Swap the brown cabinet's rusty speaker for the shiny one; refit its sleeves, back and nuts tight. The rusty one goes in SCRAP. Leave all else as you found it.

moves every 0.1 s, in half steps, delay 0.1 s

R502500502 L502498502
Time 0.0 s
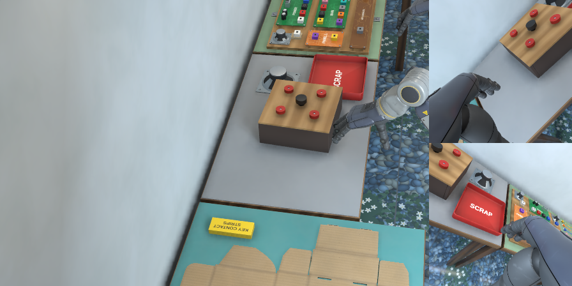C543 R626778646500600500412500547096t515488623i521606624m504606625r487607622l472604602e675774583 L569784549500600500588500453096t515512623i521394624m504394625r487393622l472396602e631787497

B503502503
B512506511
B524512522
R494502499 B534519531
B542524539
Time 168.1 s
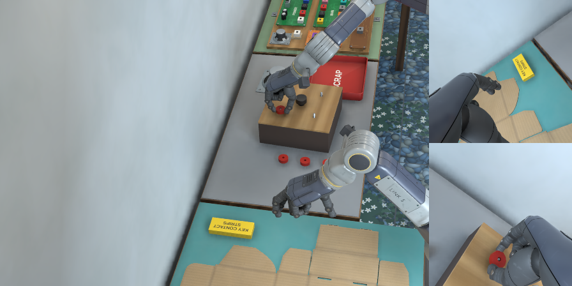C543 R522801604501600501402501518010t517529624i516565625m506544569r490540562l479540556e596741662 L528784493500600500599500483096t515512623i523394624m506394625r490460566l479461560e603787463

R501498506498420500500e527516531
R501498506498424500500i503481494m500500497r500501497l500501498
R499498504498426500500
R499498504498428500500m500500497l500501498
R499498504498426500500i502482494m500501498r499501499
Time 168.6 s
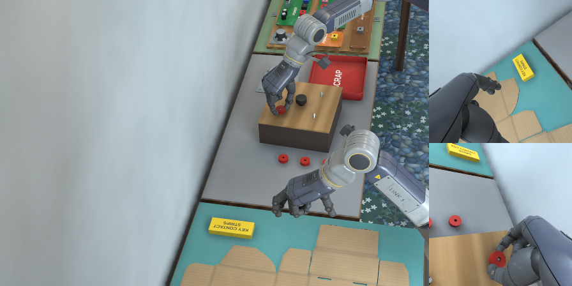C543 R522801604501600501417501444010t517529624i516564625m506544565r490541558l479541552e603746669 L528784493500600500599500483096t515512623i523394624m506394625r490460566l479461560e603787463

R499498504498420500500
R499498504500416500500
R499500504500412500500t498519494r500502499l500501499
R499500504500412500500
R498500502500422500500
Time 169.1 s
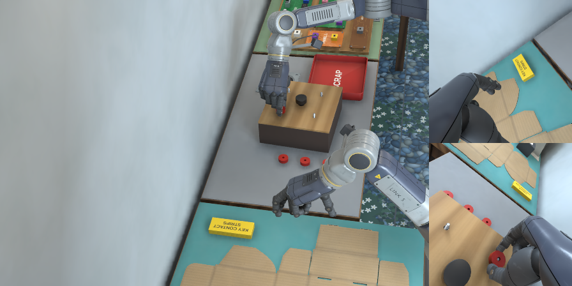C543 R522801604500600501480501402010t518529624i516564625m507545563r490542556l478541551e595754658 L528784494500600500599500483096t515512623i523394624m506394625r490460566l479461560e603787463

R498500502498436500500
R498498502498458500500
Rt496518494
hold
R498500500500500500500
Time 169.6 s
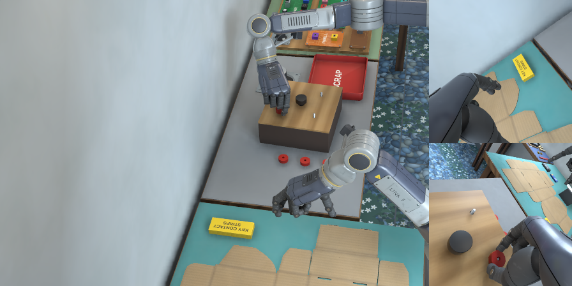C543 R522801605500600500529500404010t518529624i515565625m507545563r490543556l478542550e586750641 L528784494500600500599500483096t515512623i523394624m506394625r490460566l479461560e603787463

hold
hold
R502500500500500500500
hold
hold
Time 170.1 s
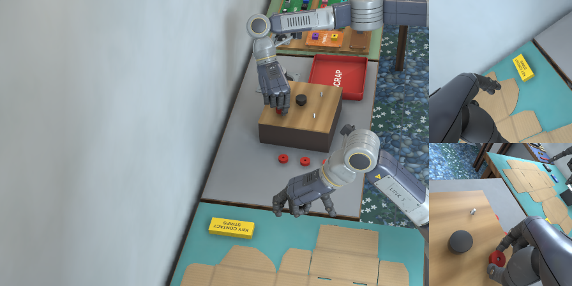C543 R522801605500600501530500404010t517529624i515565625m507545563r490543556l478542550e585750640 L528784494500600500599500483096t515512623i523394624m506394625r490460566l479461560e603787463

hold
R500500500t496518494i503481493
R502500500
hold
hold
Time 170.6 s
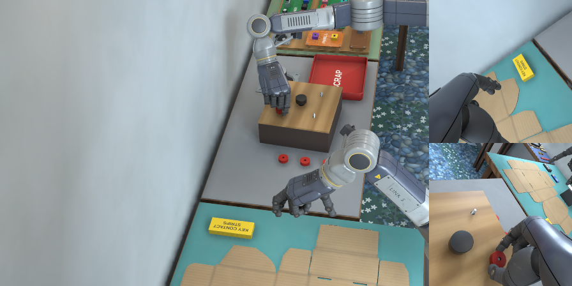C543 R523801605500600501530501405010t516529624i516565625m507545563r490543556l478542550e585750641 L528784494500600500599500483096t515512623i523394624m506394625r490460566l479461560e603787463

R502498500
R500498500500506500500t498511497i501488497
R498498498500522500500t500502500i500498500
R496500499498542502500t500499500i500501500
R496500501498566502500t500498500i500502500
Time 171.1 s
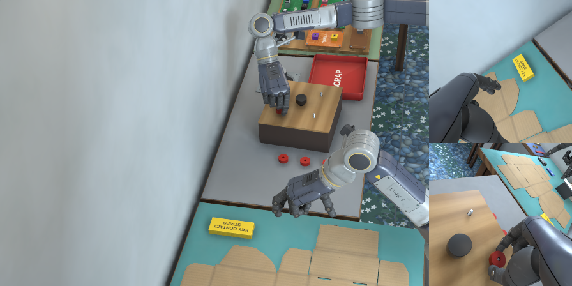C543 R522801605500600501519501402012t516528624i516566626m507545563r490543556l478542550e587751644 L528784493500600500599500483096t515512623i523394624m506394625r490460566l479461560e603787463

R500500502500582500500t500497500i500503500e552522584
R502498500498588500500t500496500i500504500
R504498499498588502500
R504498499498586502500m500500501e537486547
R504498497498582500500t500499500m500499504r500499504l500498503
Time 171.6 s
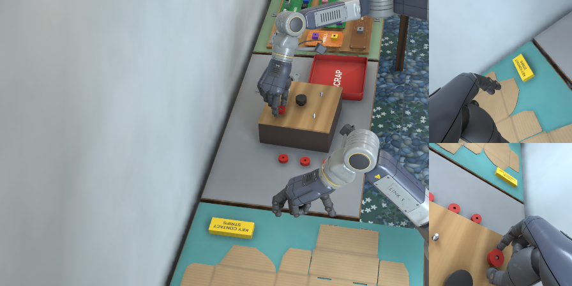C543 R522801605500600501443501418019t516524624i516571626m507545563r490543556l478542550e600756664 L528784494500600500599500483096t515512623i523394624m506394625r490460566l479461560e603787463

R504498497498580500500m500500506l500499503e510474517
R502498498498578500500m500500506r500498507l501498505
R502498500498578500500t500499500m500500506l501499503
R502498500500578500500m500499505r500501503
R502498500500586500500i499500500m500500502r500500502l500500502
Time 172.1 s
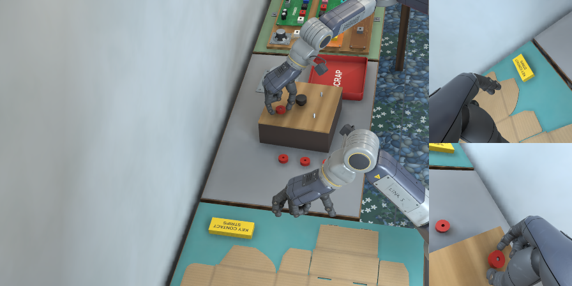C543 R522801605500600500402500479020t515523624i516571626m507544572r490541563l478540556e603749669 L528784494500600500599500483096t515512623i523394624m506394625r490460566l479461560e603787463

R500498500500598500500m500500501r500500502
R500498500500606500500m500500501l500500502e445488427
R500498500500608500500r500499501l500500502
R502498500500608500500r500499501
R504500499500608500500t499501500i500497500l501500501e453508394
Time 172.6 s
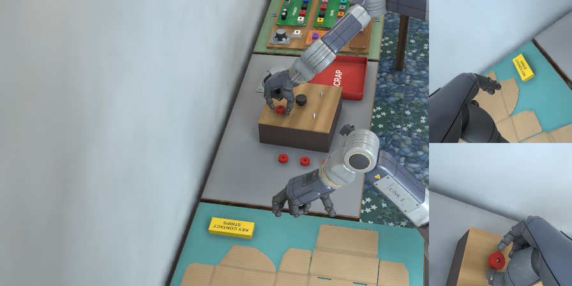C543 R521801604499600500426500567020t515522624i515571626m507543574r490540566l478540559e590746653 L528784494500600500599500483096t515512623i523394624m506394625r490460566l479461560e603787463

R504502501502594498500t499505500i500494500
R506500501500570498500t500505500i500494500
R506500501500530500500t500504500i500495500
R504500501500488500500t500504500i500498499
R502500502500446498500i501494498e513492547
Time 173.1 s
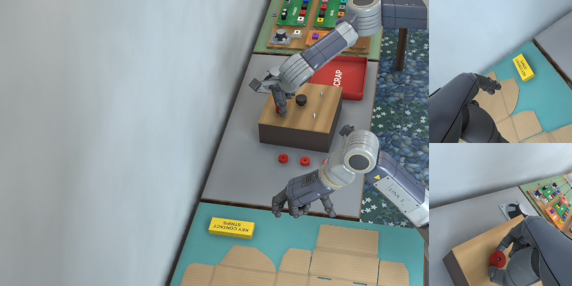C543 R522801604499600500477499597013t515527624i515567626m507543574r490540566l479540559e583748633 L528784493500600500599500483096t515512623i523394624m506394625r490460566l479461560e603787463

R502500502500412498500t501508498i502489497m500500498r500500498l500500498
R505500503500396500500t500513496i502484496m500500497r500500497e537492594
R505500503500392500500t500514496i502486496m500500497r500500497l501500497
R505500503500390500500t499514496m500500497r500500497e553498590
R505500503500390500500m500500497r500500497l501500498
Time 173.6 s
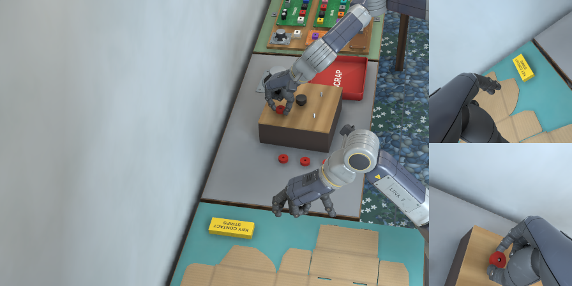C543 R522801604500600501410500544010t517528624i515564625m507544571r490540563l479540556e591747654 L528784493500600500599500483096t515512623i523394624m506394625r490460566l479461560e603787464

R503498504498400500500m500500497r500500497l500500498e549502562
R501498504498414500500
R501498506498420500500t498513496m500500497r500500497l500500498e526510527
R501498506498424500500
R499498504500426502500m500500497r500501498l500501498
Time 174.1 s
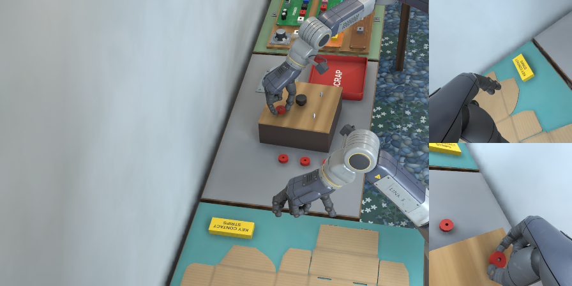C543 R522801604501600501408501460010t517528624i516564625m507544566r490540559l479540553e602747669 L528784494500600500599500483096t515512623i523394624m506394625r490460566l479461560e603787463

R499498506500424502500
R499498506498420500500m500501498r500501499l500501499
R499500504498416500500e466520458
R497500505500412500500t497513496m500501499r499501499l500501499
R497498505500410500500
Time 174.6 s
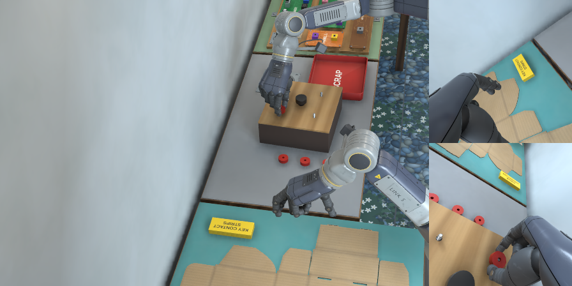C543 R522801604500600501462501408011t517528624i516564625m507545563r490541557l478541552e600755664 L529784494500600500599500483096t515512623i523394624m506394625r490460566l479461560e603787463

R497500505500412500500t498510498i501491498
R496500503498426500500t499503499i500497499r501500500
R498498502498448500500t500499500i500501500l500499501
R500498500500486500500t498498500i500501500
R500500500500526500500t498497500i500502500e517504534
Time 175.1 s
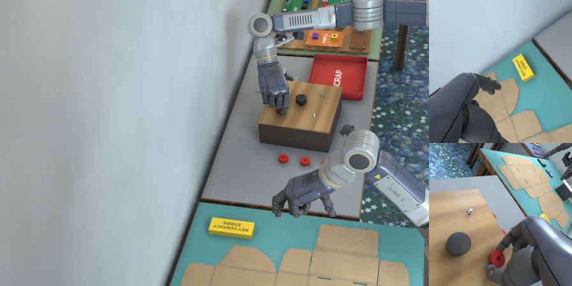C543 R522801604500600500524500403014t518527624i516566625m507545563r491541557l478541552e586752643 L528784494500600500599500483096t515512623i523394624m506394625r490460566l479461560e603787463

R503500504500558502500t499496500i500503500
R505498503500578502500i500503500
R504496501498586500500e553516577
R504498499498590500500i500502500m500499504r500499502l501500502
R504498497500588500500t499500500m500498507r499499506l500500502
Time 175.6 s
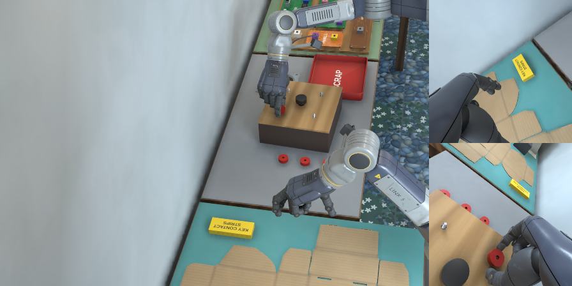C543 R522801605500600501461501408020t517522624i516569625m507545563r491541557l478541552e597755661 L528784494500600500599500483096t515512623i523394624m506394625r490460566l479461560e603787463

R504498497498582500500m500498507l501499505e527472535
R502498498498576502500m499500506
R502498500498574500500t499500500r500500502l500500503
R502498500498576500500r500500502l500500502e489476491
R502498500500576500500i499500500m500500502r500500502
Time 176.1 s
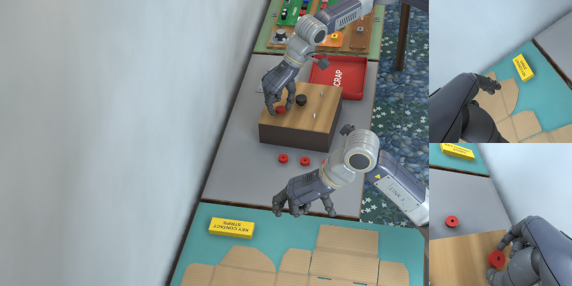C543 R522801605500600500408500460020t516522624i516571625m506543573r490540563l479540558e603748669 L528784494500600500599500483096t515512623i523394624m506394625r490460566l479461560e603787463

R502498500500580500500r500500502
R500498500500590500500l500499501e459486453
R500498500500598500500r500500501
R500498500500604500500e444494419
R502500500500608500500
